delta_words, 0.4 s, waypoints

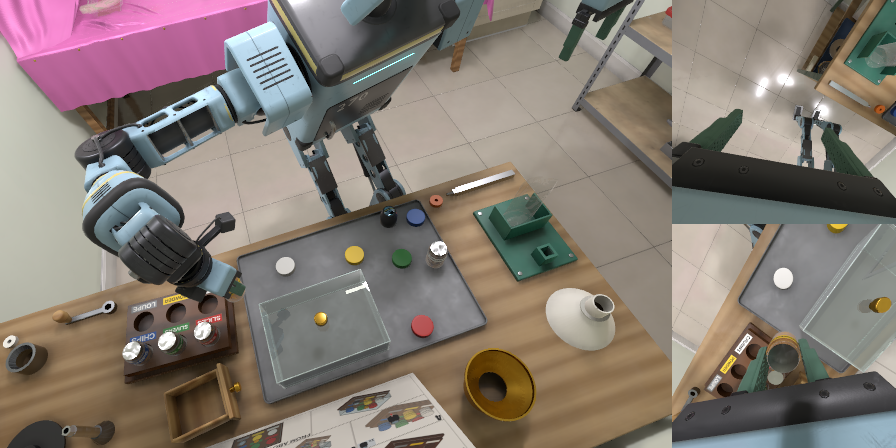R -247 606 254, 9 98 16, 91 -1 -41, 41. L 500 488 735, 0 100 0, -83 0 -55, 110. Base. Camera 769, -6 85 53, 100 8 0

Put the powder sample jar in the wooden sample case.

R left 146 down 52 near 9 tipleft 1 close 13 L tipaway 0
